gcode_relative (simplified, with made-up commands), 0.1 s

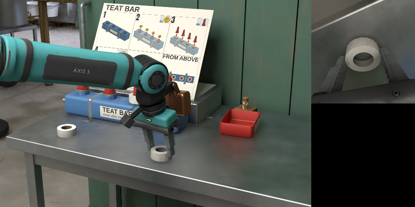R 519 -170 32, 24 -2 -97, 7 100 0, 55. Camera -518 -839 583, 79 52 -32, 55 -84 -1

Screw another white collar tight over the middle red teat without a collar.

G91 G1 X3.4 Y5.3 Z17.6 A0.0 B0.0 C4.4 S46.8
